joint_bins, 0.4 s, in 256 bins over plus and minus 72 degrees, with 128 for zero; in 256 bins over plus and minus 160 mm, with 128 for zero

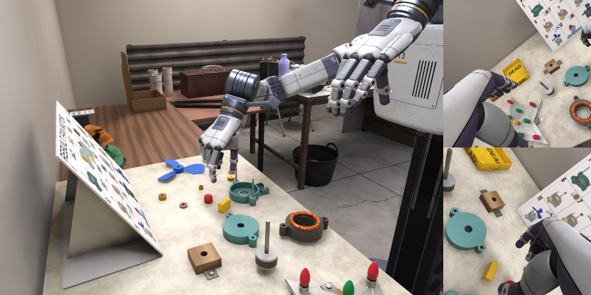R joints 65 23 -57 82 50 -72 21, 667 -59 111, 0 0 -100, 88 47 0, 41, tips 15 7 124, 15 82 125, 6 44 74, -10 41 66, -21 39 60. L joints 98 50 -67 117 74 -98 62, 511 185 322, 0 0 -100, -100 0 0, 96, tips 15 12 123, 21 -106 124, 4 -106 125, -13 -107 122, -28 -104 102. Torso joints 666. Base. Camera 942 578 462, -36 -85 -38, -92 40 -2

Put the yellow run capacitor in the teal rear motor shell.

121 128 126 125 124 136 127 90 128 128 128 128 129 128 128 128 128 128 128 128 128 128 128 128 128 128 128 128 128 128 255 128 128 128 128 128 128 128 128 128 128 128 128 128 128 128 128 128 128 128
